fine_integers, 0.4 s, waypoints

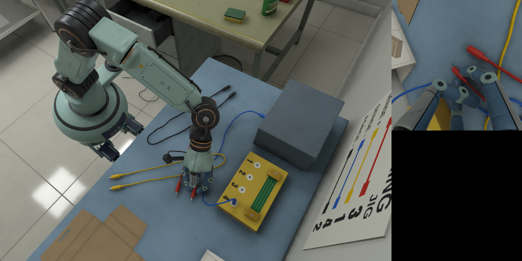R 566 -77 19, 21 -58 -79, -25 75 -61, 23, tips 0 28 102, 13 8 147, -13 8 148. Base. Camera 723 -209 744, -33 37 -87, 81 58 -6
56550,-7719,1935,-4651,28292,-9632,2341,0,2833,10247,1338,755,14746,-1341,763,14759,0,0,0

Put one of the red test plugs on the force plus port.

56563,-7728,1914,-4644,28289,-9632,366,0,2822,10253,762,518,14739,232,20,14416,15,-1,-4
